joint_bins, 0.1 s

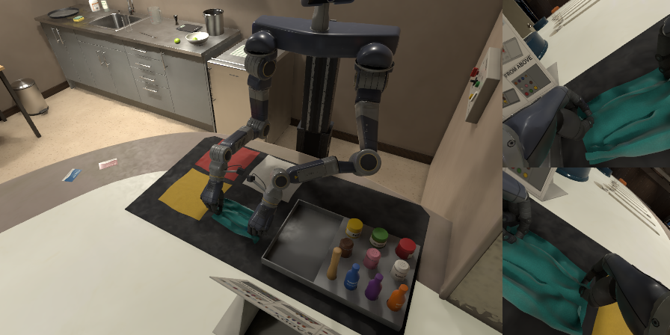R joints 28 7 -20 91 9 -61 1, 501 -238 13, 1 12 -99, 99 -13 -1, 0, tips 15 38 123, 17 53 123, 6 45 63, -10 43 56, -22 42 51. L joints 7 47 -79 66 18 -55 62, 540 -63 12, -3 -12 -99, -99 16 1, 0, tips 18 -41 122, 20 -55 123, 6 -44 64, -10 -41 57, -21 -41 52. Torso joints 790. Base. Camera 1194 233 989, -67 -31 -67, -38 92 -4

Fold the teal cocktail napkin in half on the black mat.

128 129 128 128 128 127 129 0 128 127 129 128 129 128 128 128 129 128 128 128 129 127 129 128 128 128 128 128 128 128 0 128 131 130 127 126 130 128 128 128 128 128 128 128 128 128 128 128 128 128
